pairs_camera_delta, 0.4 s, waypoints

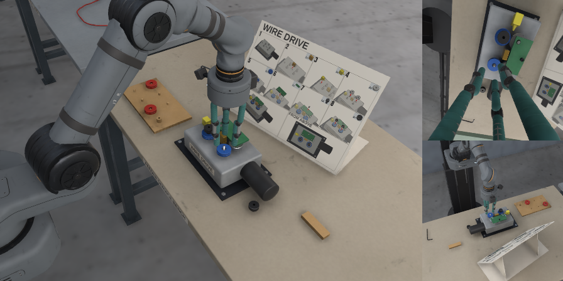R 37 -9 1067, -2 71 70, -2 -70 71, 37. Base. Camera 877, 2 -71 -70

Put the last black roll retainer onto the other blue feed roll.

position x=+73 y=+122 z=-59 rotation rx=+0.5 ry=-15.2 rz=-14.6 | base forward=+0 left=+0 turn_left=+0.0
